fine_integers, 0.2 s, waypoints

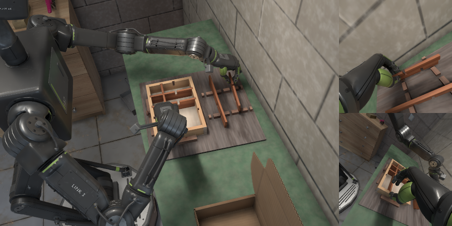R 387 -99 160, -6 16 -99, 0 99 16, 26, tips 15 26 124, 24 68 125, 6 68 125, -10 40 66, -21 39 59. L 696 110 84, 16 -7 -98, -99 -1 -16, 2, tips 15 -37 124, 25 -53 126, 5 -55 125, -10 -41 56, -21 -41 52. Base. Camera 389 -744 1021, 3 62 -78, 98 -17 -10
38655,-9918,15963,57,-30670,-2449,2635,1503,2633,12424,2383,6761,12530,644,6773,12546,-991,3966,6581,-2131,3895,5927,69640,10980,8370,-21716,21722,-2522,190,1476,-3691,12435,2514,-5292,12551,533,-5469,12460,-1009,-4150,5648,-2149,-4141,5157,0,0,0

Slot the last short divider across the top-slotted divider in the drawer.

38639,-9923,15961,54,-30673,-2433,2623,1499,2645,12425,2382,6784,12523,641,6767,12549,-999,3984,6552,-2108,3895,5928,69402,11017,12386,-21743,22076,-2895,0,1835,-6107,11449,2105,-4014,11985,542,-4462,11904,-1019,-4259,5591,-2110,-4151,5139,3,1,-1
